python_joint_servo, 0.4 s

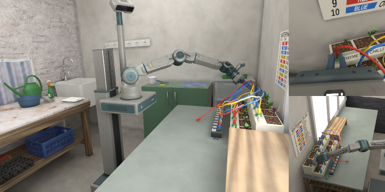R joints -40 70 -27 44 -19 34 61, 833 334 181, 76 -13 -64, -17 -99 1, 13. Torso joints 521. Base. Camera 718 -1151 472, -42 88 -23, 91 42 -6
arm.servo_j([-0.702, 1.222, -0.464, 0.764, -0.337, 0.586, 1.071])
arm.gripper.move(0.013)
torso.move(0.521)
base.move(0.000, 0.000, 0.000)

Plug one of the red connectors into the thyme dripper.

arm.servo_j([-0.706, 1.248, -0.472, 0.753, -0.338, 0.578, 1.088])
arm.gripper.move(0.000)
